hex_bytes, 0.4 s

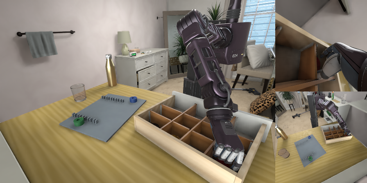R 213 345 278, -22 97 -9, 14 -6 -99, 31, tips 16 9 104, 13 67 105, 5 37 53, -9 36 47, -18 35 43. Base. Camera 391, -3 39 92, 100 7 0

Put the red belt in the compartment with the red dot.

6C972A4A98397DC9057367E57CF8017F18398008007F98598047EE8457FB7E7844800800800
